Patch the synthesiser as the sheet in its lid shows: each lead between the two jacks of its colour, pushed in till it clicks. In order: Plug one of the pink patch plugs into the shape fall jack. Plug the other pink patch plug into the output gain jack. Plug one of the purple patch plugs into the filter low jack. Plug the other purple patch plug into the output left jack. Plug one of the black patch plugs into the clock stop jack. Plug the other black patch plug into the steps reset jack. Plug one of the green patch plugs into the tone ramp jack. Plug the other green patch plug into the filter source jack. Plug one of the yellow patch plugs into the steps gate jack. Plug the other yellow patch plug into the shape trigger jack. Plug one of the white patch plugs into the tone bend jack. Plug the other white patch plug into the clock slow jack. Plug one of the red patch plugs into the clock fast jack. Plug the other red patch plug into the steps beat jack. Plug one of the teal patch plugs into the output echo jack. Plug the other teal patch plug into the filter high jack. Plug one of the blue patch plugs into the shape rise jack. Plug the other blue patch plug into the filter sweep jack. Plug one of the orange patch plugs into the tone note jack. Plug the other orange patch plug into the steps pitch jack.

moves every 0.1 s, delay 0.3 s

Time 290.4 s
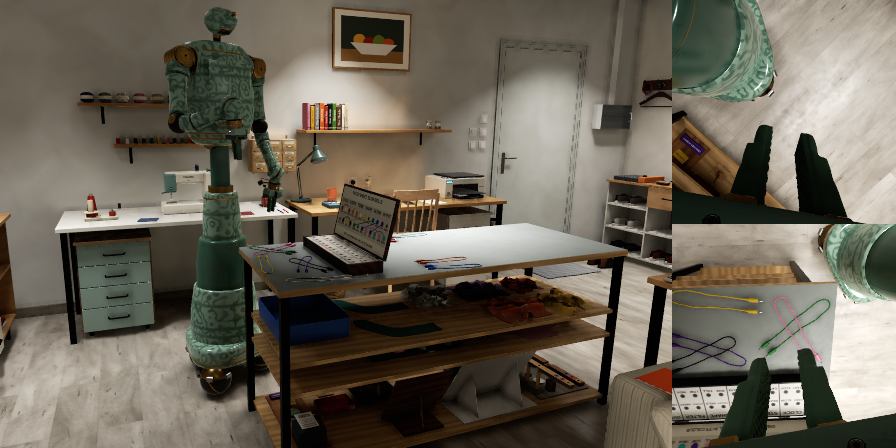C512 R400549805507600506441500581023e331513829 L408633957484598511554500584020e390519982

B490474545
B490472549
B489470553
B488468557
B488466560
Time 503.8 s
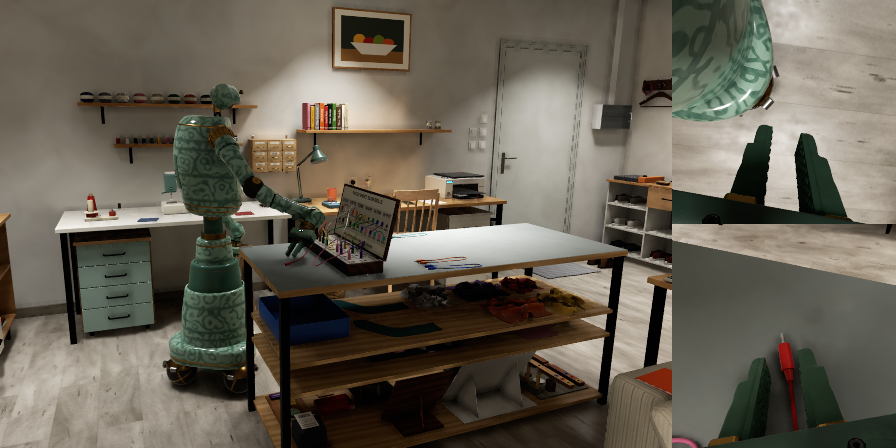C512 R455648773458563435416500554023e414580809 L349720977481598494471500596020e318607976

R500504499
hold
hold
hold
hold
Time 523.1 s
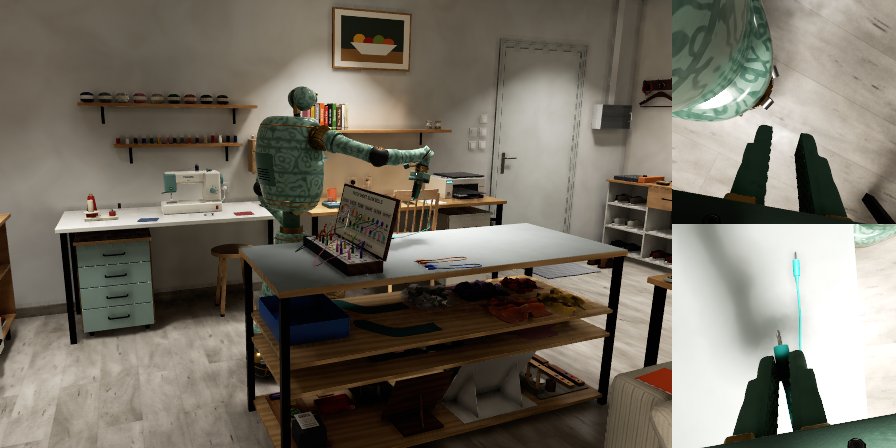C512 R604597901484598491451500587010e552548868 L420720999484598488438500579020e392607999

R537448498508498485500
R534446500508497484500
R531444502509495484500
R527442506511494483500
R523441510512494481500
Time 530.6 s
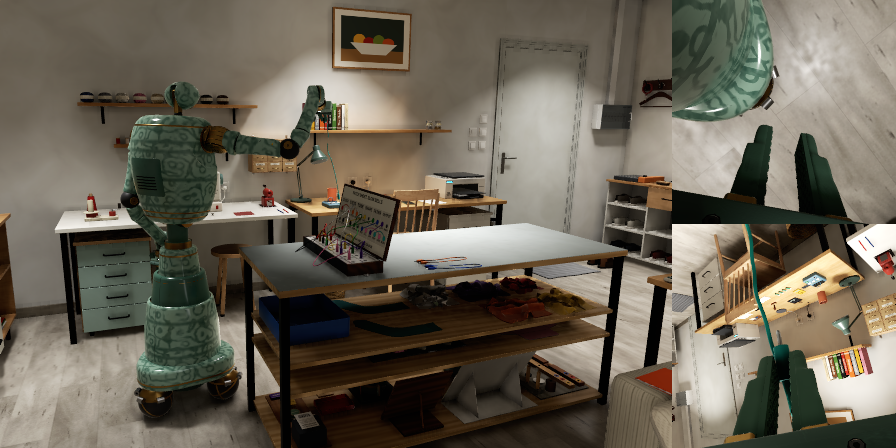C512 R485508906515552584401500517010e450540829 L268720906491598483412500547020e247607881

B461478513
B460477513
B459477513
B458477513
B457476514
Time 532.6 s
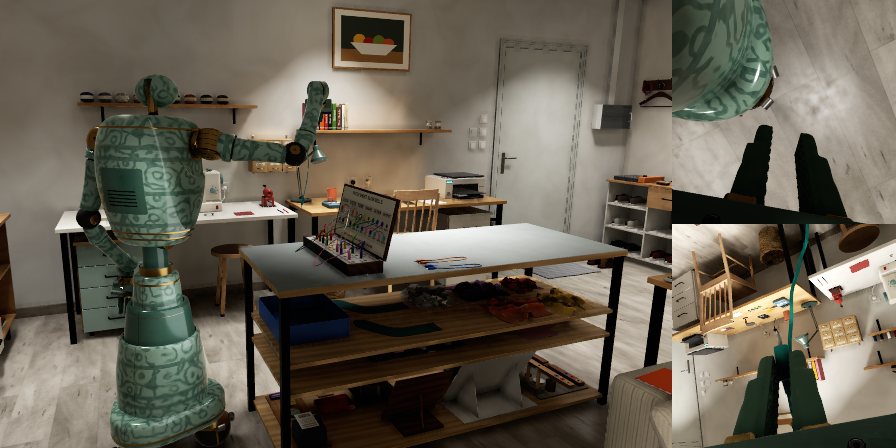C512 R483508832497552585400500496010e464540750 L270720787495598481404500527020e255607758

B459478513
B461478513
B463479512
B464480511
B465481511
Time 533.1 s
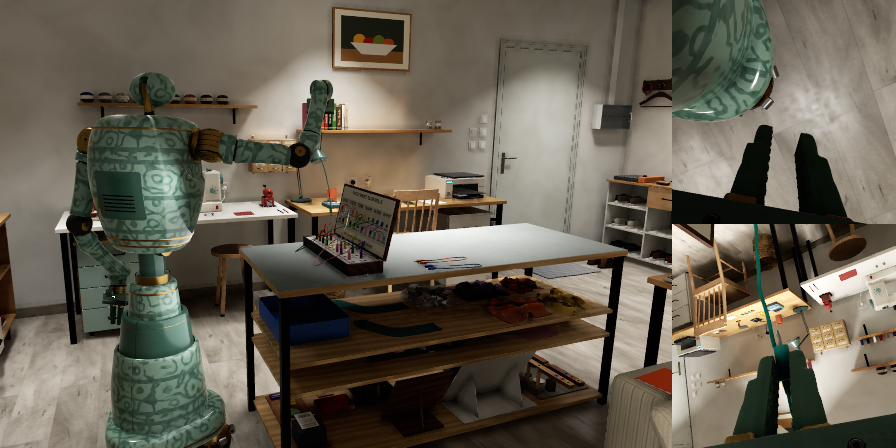C512 R484508814492552585400500491010e470540732 L275720758496598481402500522020e261607729

B467482511
B470483510
B472485509
B474486508
B476487507
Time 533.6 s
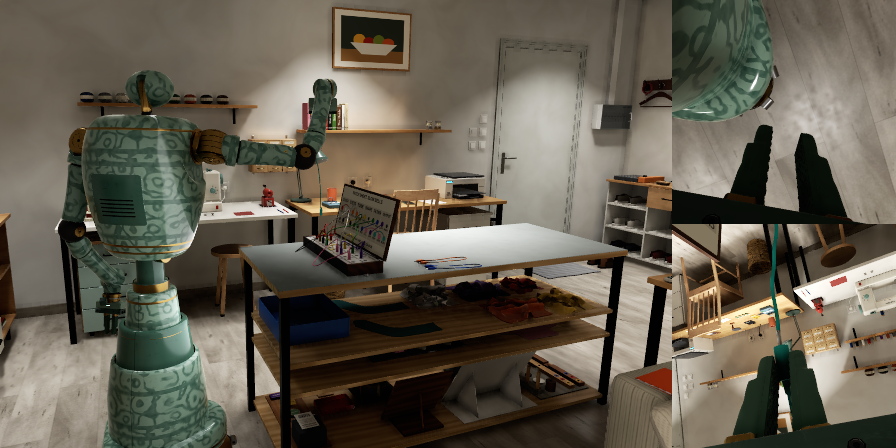C512 R486508800488552585401500486010e476540717 L279720735496598481402500518020e267607705

B478488507
B480489507
B483490506
B485492504
B488494503
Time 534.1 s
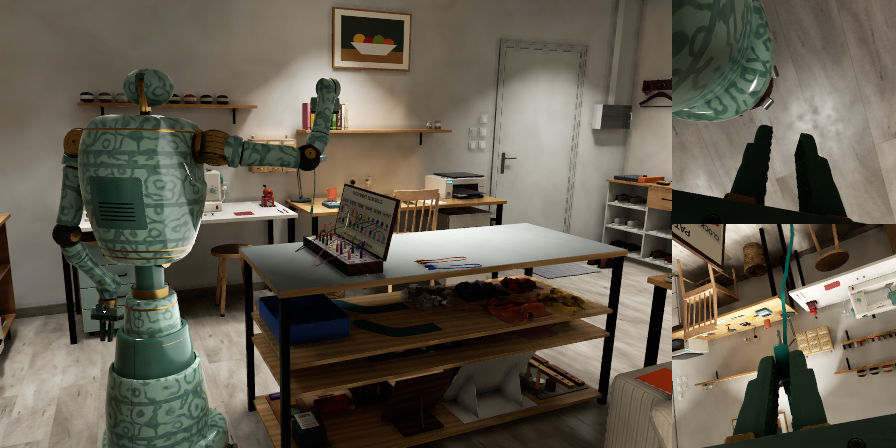C512 R488508790486552584401500483010e480540707 L283720719497598481401500515020e271607689

B491495503
B493496503
B495498502
hold
B499498501
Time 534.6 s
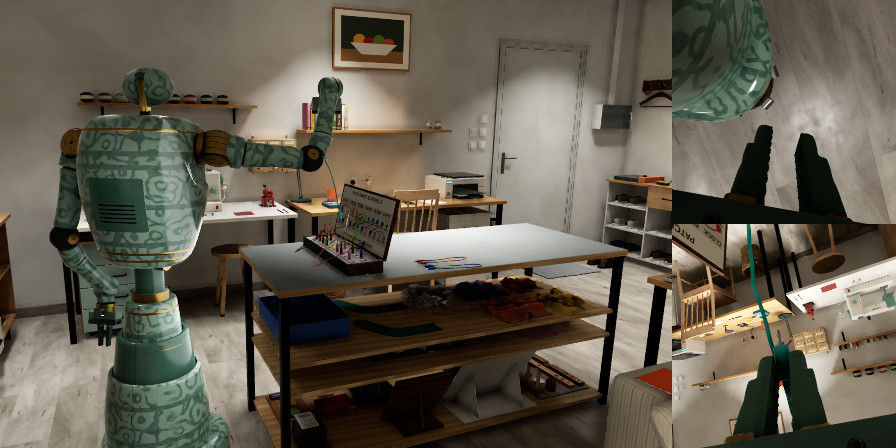C512 R489508785485552584402500482010e482540702 L285720710497598481401500513020e274607682

B497496503
B494493507
B491491510
B489488513
B487485515
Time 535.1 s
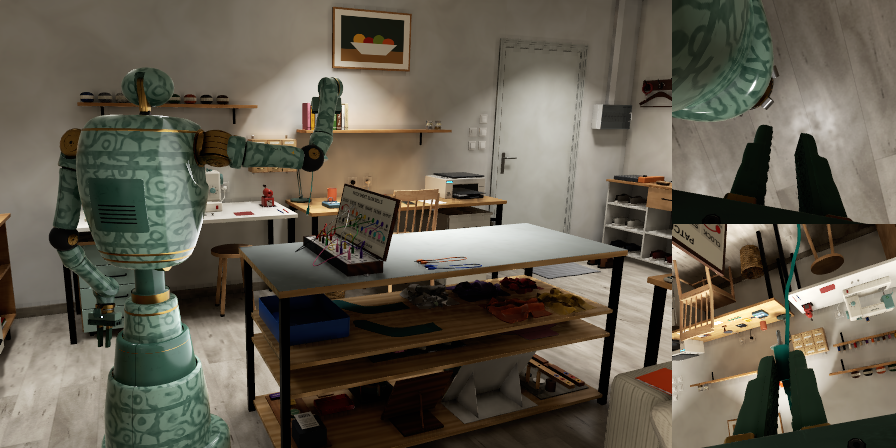C512 R489508785484552584402500481010e483540702 L286720708497598480401500512020e275607679

B485483517
B482481520
B480478523
B479476525
B477474526
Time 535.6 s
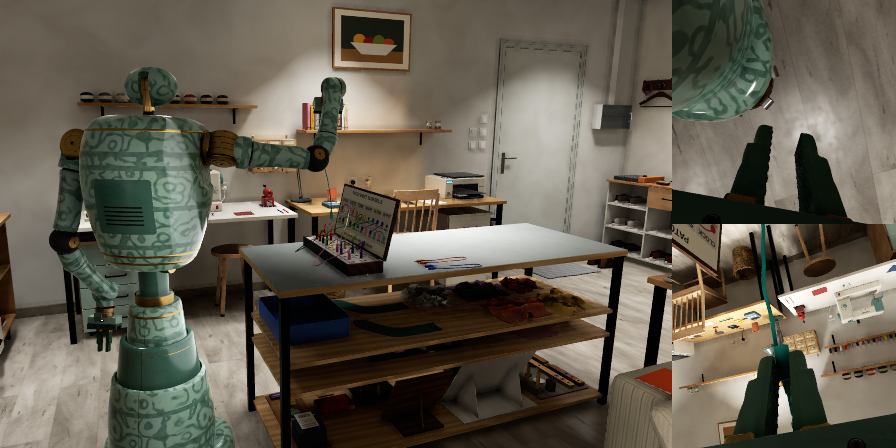C512 R490508784479552583403500476010e489540702 L291720697499598480400500507020e282607666

B475473528
B474471530
B473469531
B472468532
B472467533
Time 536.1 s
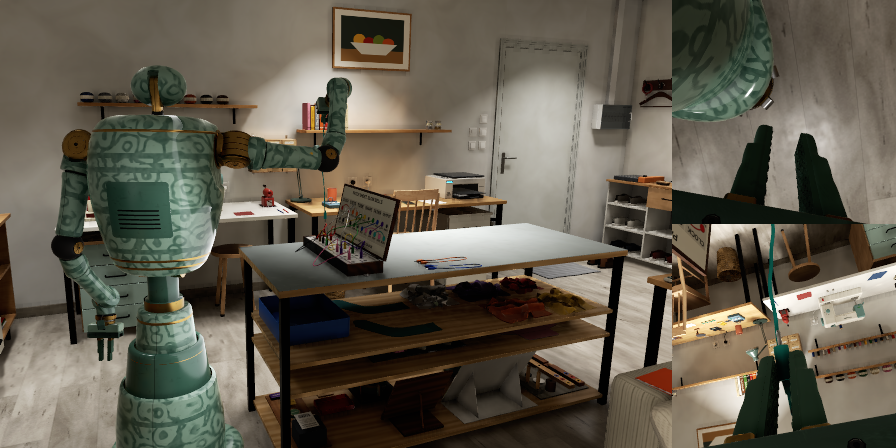C512 R491508784471552580406500466010e498540702 L302720677501598480400500497020e297607644

B471467534
B470466535
B470466535
B470466535
B470466535
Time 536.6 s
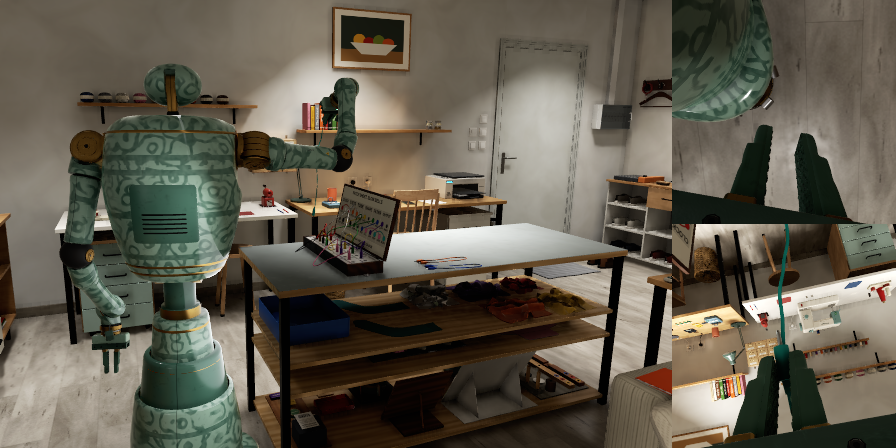C512 R492508784461552576411500454010e510540703 L319720654503598481401500484020e318607621

B470466534
B471467533
B472468533
B473469532
B474471530
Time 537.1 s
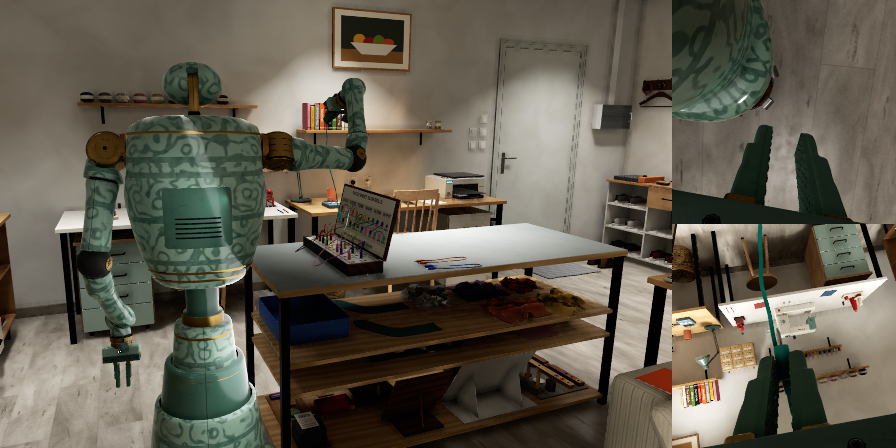C512 R494508784451552570418500443010e522540707 L339720632506598481404500471020e342607599

B475472528
B477474527
B479476525
B480478523
B482480520
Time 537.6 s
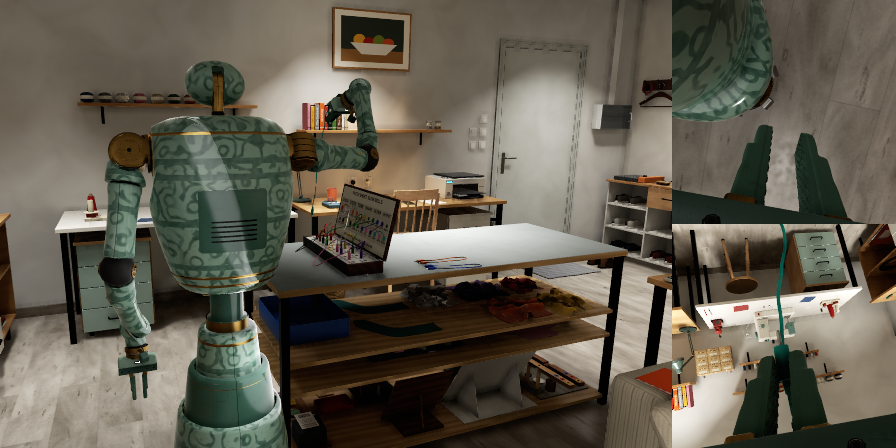C512 R495508784443552564425500434010e532540711 L359720615508598482408500460020e366607584

B484483518
B486485515
B488487513
B491490510
B494493508
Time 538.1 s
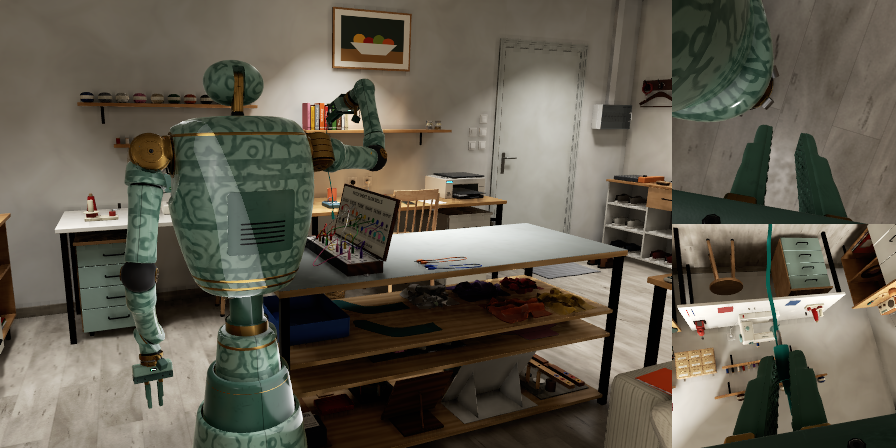C512 R496508785438552559431500428010e538540714 L374720605509598483412500453020e382607575

B496496505
hold
hold
hold
hold
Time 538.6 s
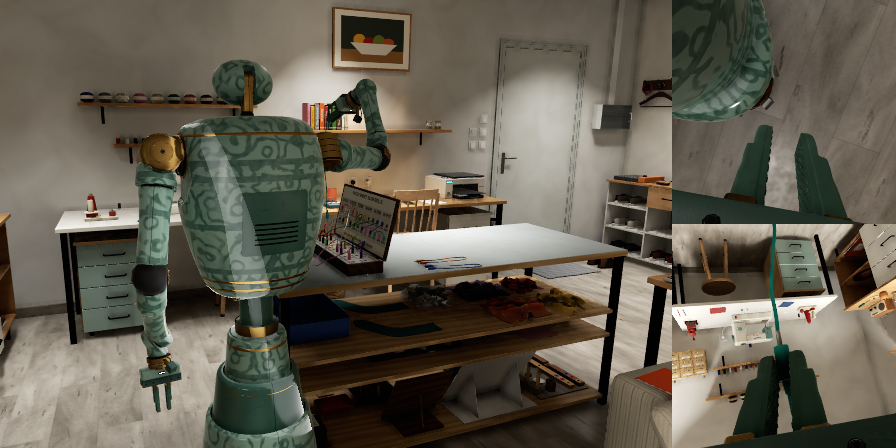C512 R496508785437552557433500426010e540540715 L379720602510598483413500450020e387607572

hold
hold
hold
hold
hold
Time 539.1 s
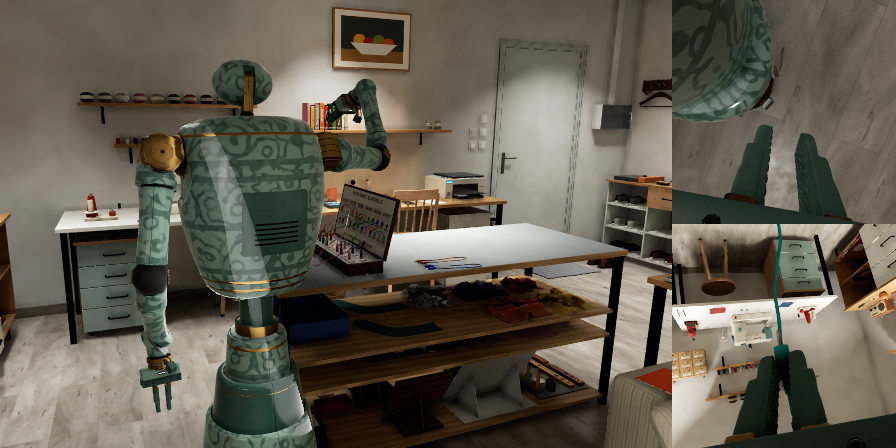C512 R496508785437552557433500426010e540540715 L379720602510598483413500450020e387607572

hold
hold
hold
hold
R494500490499500499500
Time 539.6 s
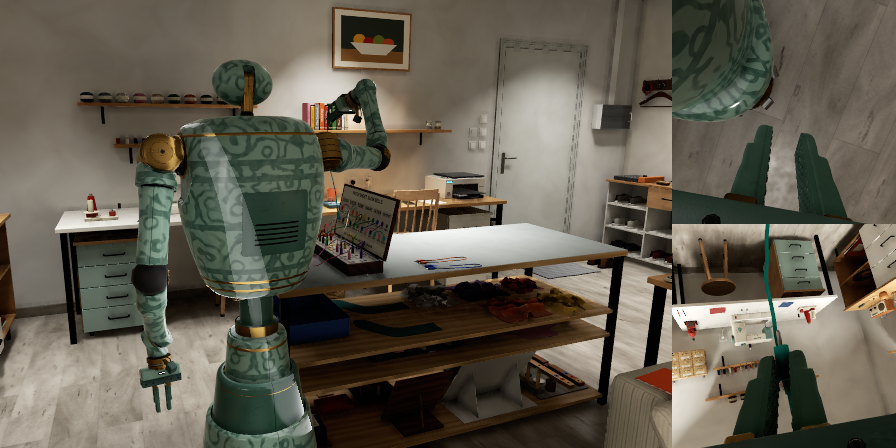C512 R496508785437552557433500426010e540540715 L379720602510598483413500450020e387607572

R485503480497500498500
R473516477495495495500
R464533479494489492500
R462546491493484491500e487516507
R465554503493482491500e477520512
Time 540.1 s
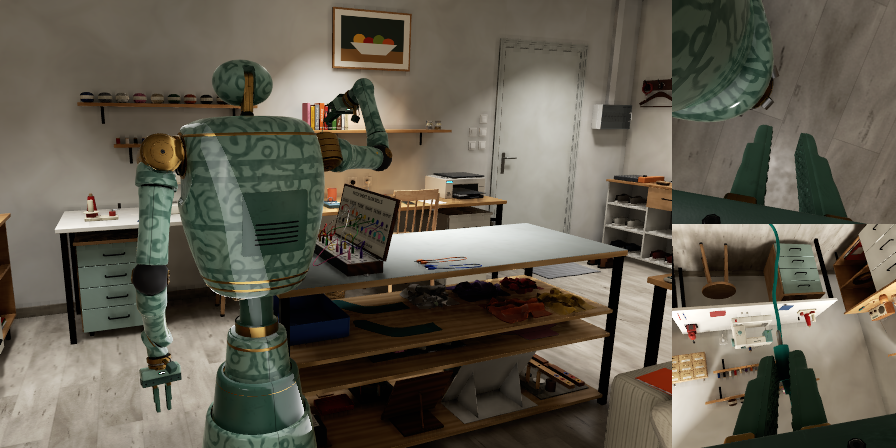C512 R491509779438555556433500426010e542540713 L379720602510598483413500450020e387607572

R466556508494482492500e473521513
R466554507496485492500e473521511
R463551503498497495500e478527504
R461547500500510499500e484534496
R467548499501518501500e489539489
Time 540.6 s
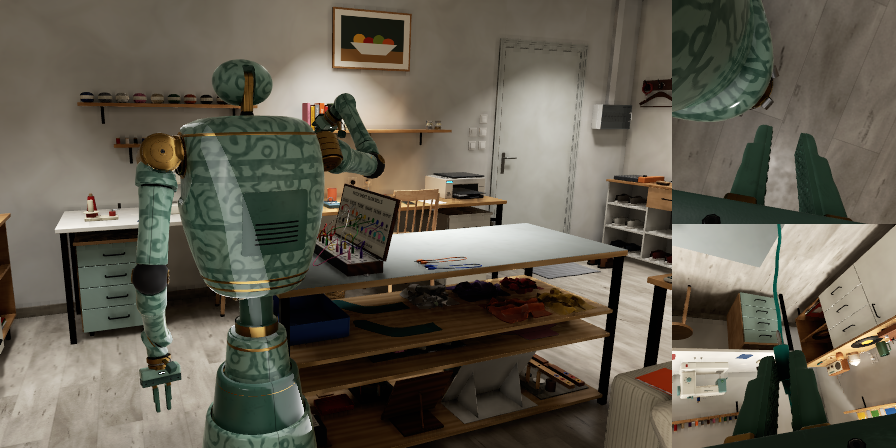C512 R472536778435571529458500409010e531551718 L379720602510598483413500450020e387607572

R477548498502522503500e493541483
R495544494502526503500e504536477
R511539489502529502500e513529473
R522534486502529501500e516524472
R527531485502529500500e513521472
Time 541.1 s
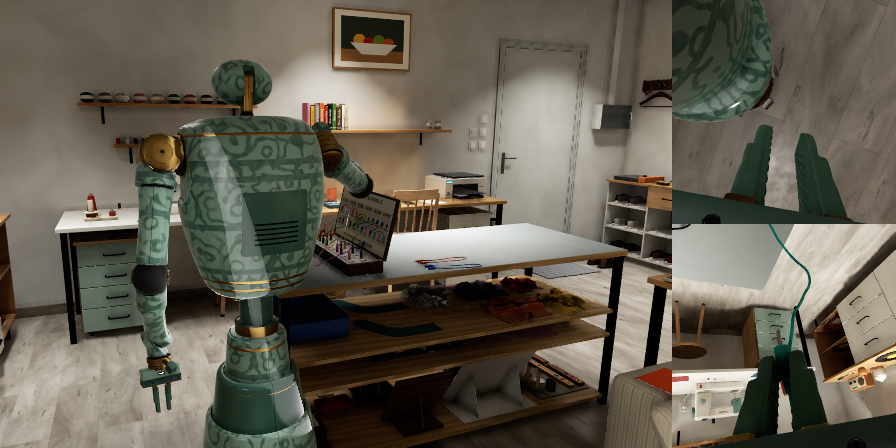C512 R455563778445571545437500423010e527571711 L379720602510598483413500450020e387607572

R530530485502530500500e509520473
R532529485502530500500e505521474
R534529485501530499500
R535528484501530499500
R536527484501530499500
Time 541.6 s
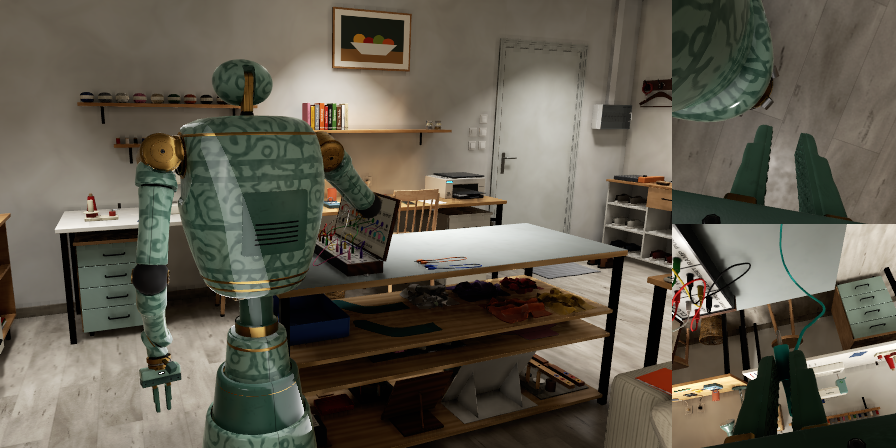C512 R468582770476567570405499468010e533583696 L379720602510598483413500450020e387607572

R537527483501530499500
R537527483501531498500
R537528483501531498500
R537529483501530498500e482517477
R537530483501530498500e483514479
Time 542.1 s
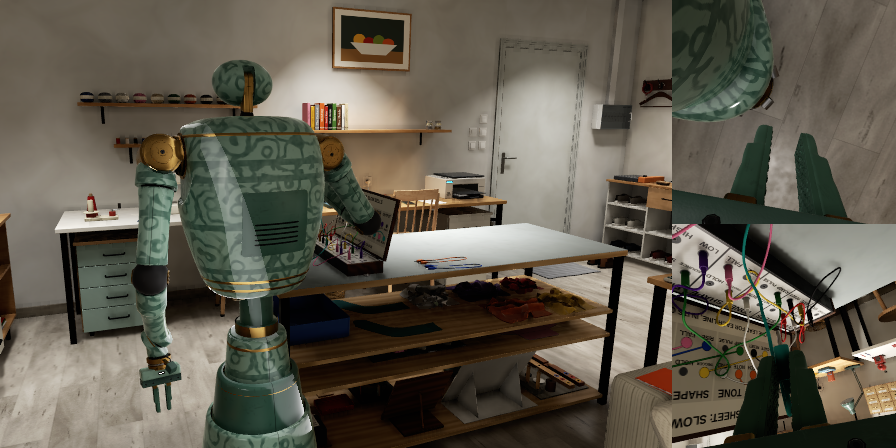C512 R488597762517565574403499524010e529595681 L379720602510598483413500450020e387607572

R537532483500530498500e481513482
R537535483500530498500e480511484
R536539484500529498500e482509487
R533541485500527498500e484507492
R522536489500519499500e490504496
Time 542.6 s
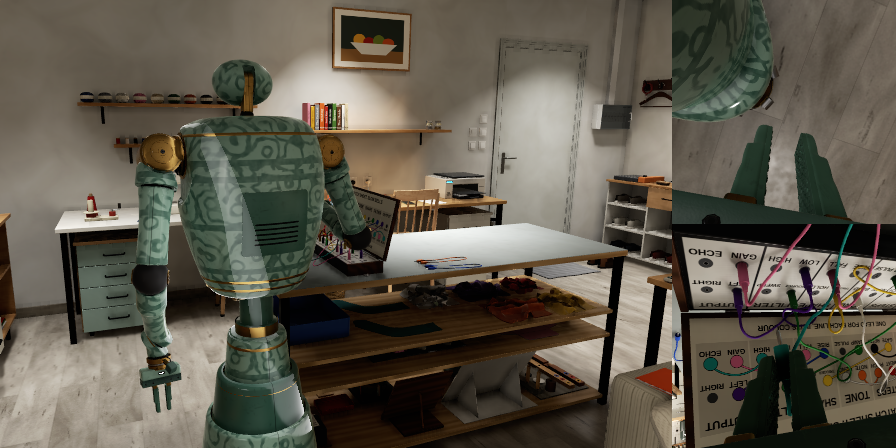C512 R508613753556563554431499572010e520603669 L379720602510598483413500450020e387607572

R511527494499510500500
R505515497499504500500
hold
hold
hold
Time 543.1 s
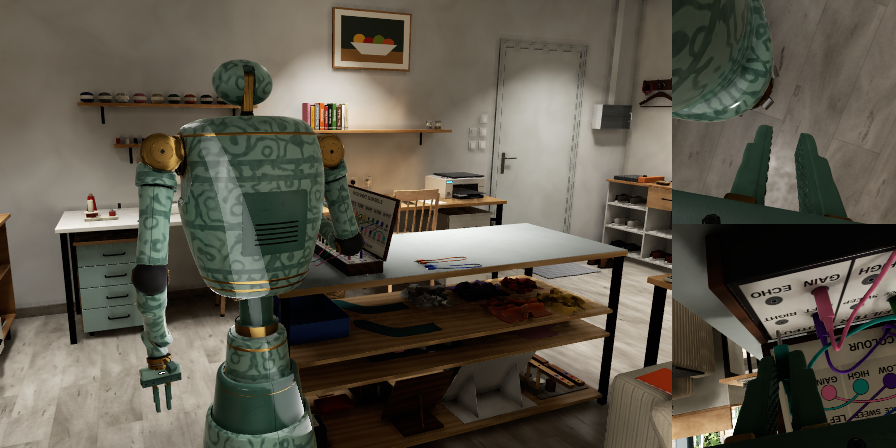C512 R521631747572562531461500592010e516605666 L379720602510598483413500450020e387607572

R499501501
R499502502
R500503502
R500504502
R500504502
R500504501
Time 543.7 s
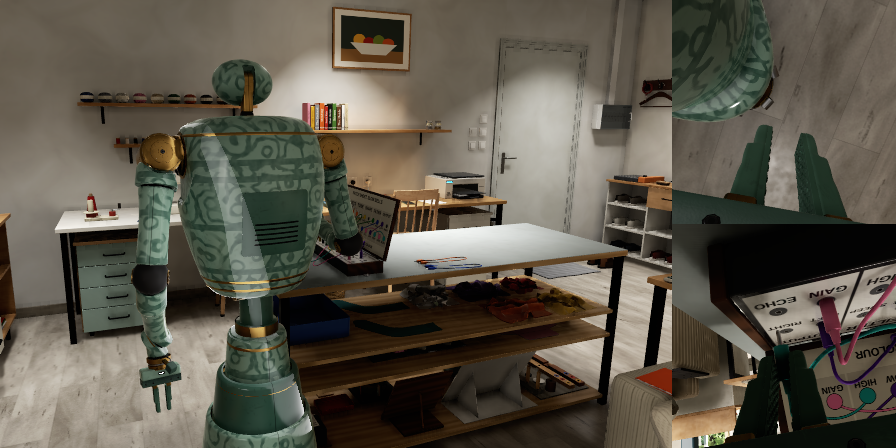C512 R521633748572562530461500592010e515605667 L379720602510598483413500450020e387607572

R500504500
R500504500
R500504500
R500504500
R500504500
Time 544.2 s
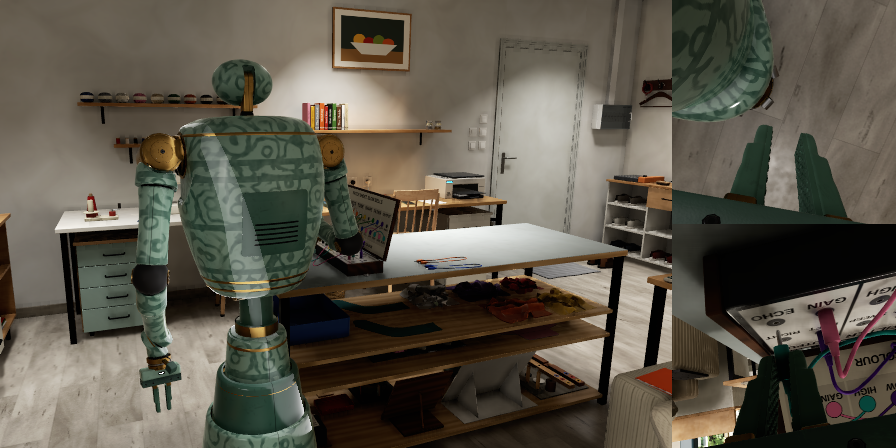C512 R521635748572562531461500592010e516605667 L379720602510598483413500450020e387607572

R500504500
R500505500
R500506500
R500507500
R500507500
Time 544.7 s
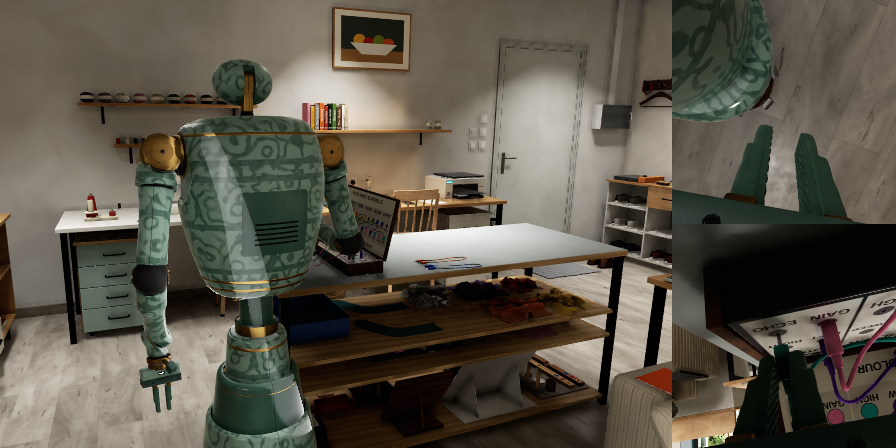C512 R521637748572562531461500592010e516605668 L379720602510598483413500450020e387607572

R499508500
R499509500
R500511500
R500512500
R500512500e504499502
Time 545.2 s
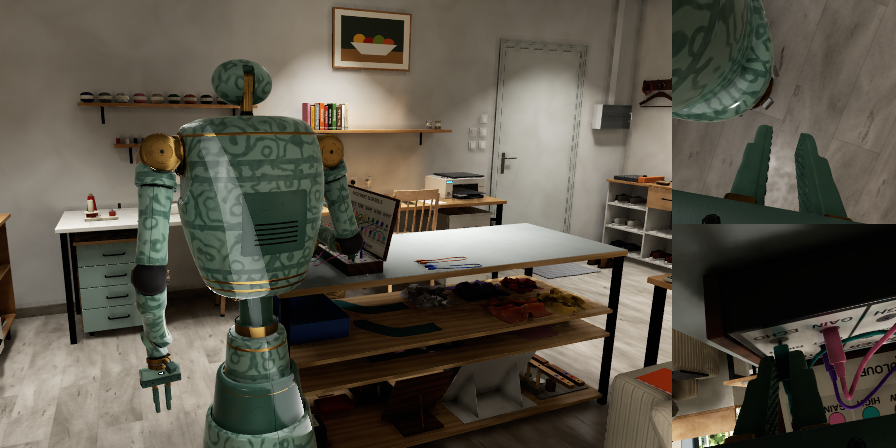C512 R521639748573560531461500592010e516605668 L379720602510598483413500450020e387607572

R500501501500500500500
R500501501499500502500
hold
hold
hold
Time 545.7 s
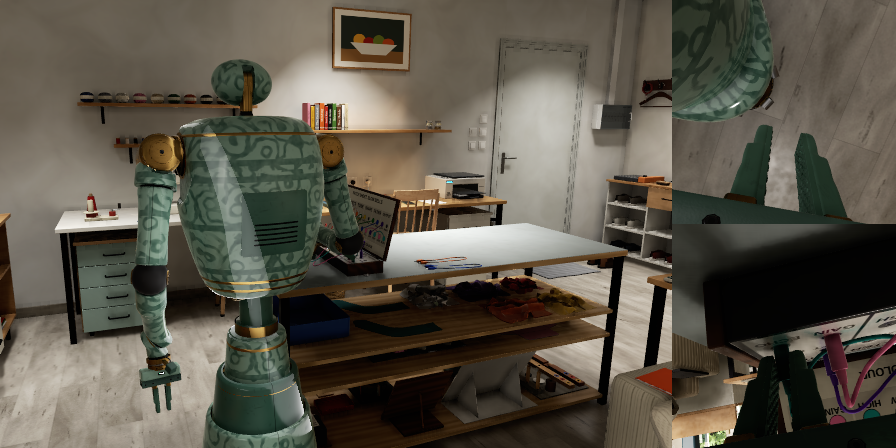C512 R521640748574560531462500592010e516605668 L379720602510598483413500450020e387607572

hold
R500504500500499501500
R500507500
R500508500
R500508500499500502500
hold
